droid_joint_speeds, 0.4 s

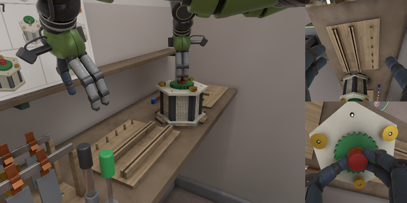R joints -39 9 81 -36 -96 -84, 449 9 157, -6 5 -100, -51 86 7, 19, tips 0 -18 144, 12 18 146, -12 18 146. L joints 36 4 94 35 -76 138, 475 402 202, -3 -21 -98, 99 -14 0, 99, tips 0 59 146, 12 -58 147, -12 -57 147. Torso joints 842. Base. Camera 102 666 351, 55 -75 -36, -81 -58 -3

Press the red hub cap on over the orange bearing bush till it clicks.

[0.00, 0.00, 0.00, 0.00, 0.00, 0.00, 0.79, 0.000, -0.077, 0.032, 0.000, 0.068, 0.025, 0.000, 0.063, 0.021, 0.00, 0.00, 0.00, 0.00, 0.00, 0.00, 0.21, 0.000, 0.000, 0.000, 0.000, 0.000, 0.000, 0.000, 0.000, 0.000, 0.001, 0.000, 0.000, 0.000]
